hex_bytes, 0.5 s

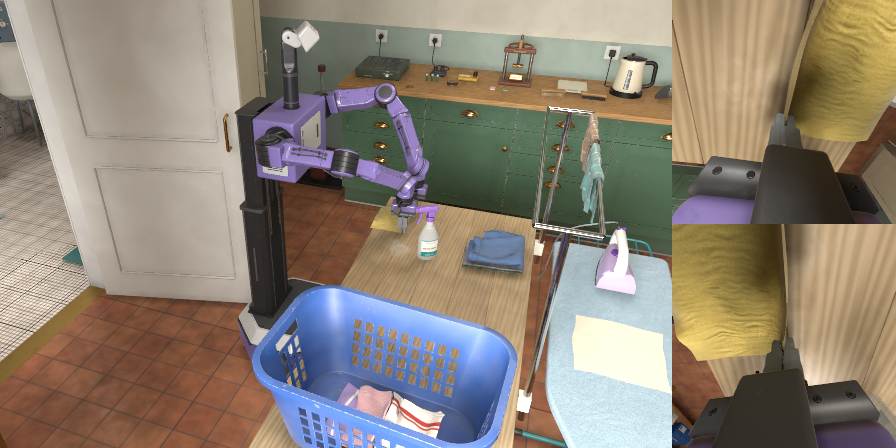R 262 1219 1919, 0 100 0, 97 0 -24, 6. L 321 1215 2061, -3 100 1, -94 -3 34, 2. Base. Camera 2032, 0 53 85, 100 1 0

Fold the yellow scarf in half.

8067E2800800800800F65800800800800800800FFF800800800
